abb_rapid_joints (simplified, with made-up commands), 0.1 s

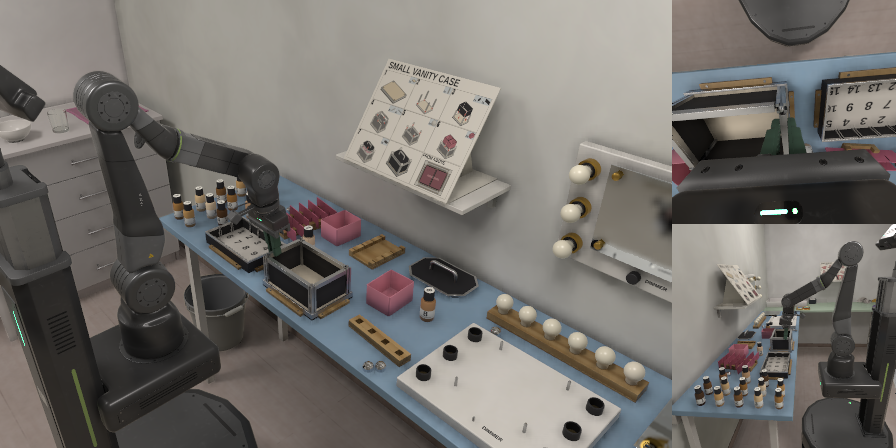R joints 7 6 112 1 54 -6, 373 -98 100, 14 0 -99, 2 100 0, 10. Torso joints 245. Base. Camera -386 -1127 908, 60 63 -50, 73 -69 0
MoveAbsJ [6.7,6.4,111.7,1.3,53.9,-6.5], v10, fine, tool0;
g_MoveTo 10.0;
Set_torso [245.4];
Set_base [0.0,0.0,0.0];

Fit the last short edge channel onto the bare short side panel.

MoveAbsJ [6.8,6.6,111.9,1.4,53.4,-6.5], v20, fine, tool0;
g_MoveTo 23.0;
